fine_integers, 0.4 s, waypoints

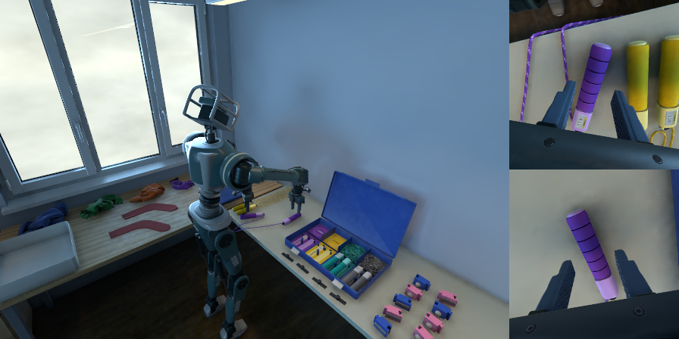R 515 -158 80, 0 0 -100, -12 -99 0, 50. L 273 55 85, -1 0 -100, 43 90 0, 44. Base. Camera -553 -1113 1064, 55 71 -44, 79 -61 -1
51522,-15753,7991,-31343,1812,-55,5035,27308,5491,8479,-6876,-30536,-35,4448,0,0,0

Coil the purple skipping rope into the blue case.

52310,-14840,3484,-31388,-586,-190,5036,27307,5489,8480,-6876,-30536,-35,4448,-2,-1,-1
